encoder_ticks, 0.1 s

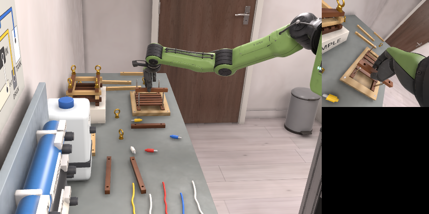R joints 32 47 57 -93 76, 449 -654 122, -6 -1 -100, -25 -97 2, 12, tips 15 34 125, 21 61 126, 3 61 127, -10 40 66. Torso joints 796. Base. Camera 1051 795 784, -38 -82 -43, -92 40 5
2418,2580,2700,985,2911,12,15,34,125,21,61,126,3,61,127,-10,40,66,796,0,0,2048

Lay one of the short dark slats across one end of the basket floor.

2414,2577,2693,996,2914,0,16,42,123,20,57,125,4,58,126,-10,40,66,796,0,0,2048
